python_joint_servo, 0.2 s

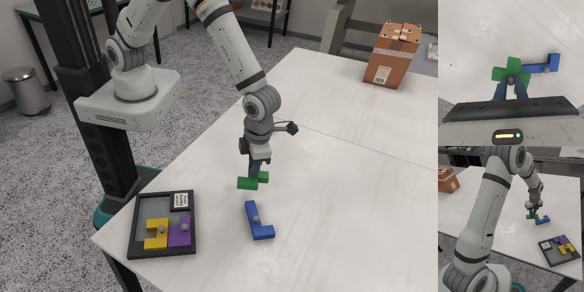R joints 27 40 99 1 41 -52, 558 -246 118, 0 2 -100, 41 -91 -1, 18. Torso joints 481. Base. Camera 610 -804 686, -20 73 -66, 96 27 1
arm.servo_j([0.464, 0.691, 1.733, 0.023, 0.722, -0.908])
arm.gripper.move(0.018)
torso.move(0.481)
base.move(0.000, 0.000, 0.000)

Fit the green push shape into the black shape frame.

arm.servo_j([0.558, 0.647, 1.822, 0.013, 0.680, -0.681])
arm.gripper.move(0.010)
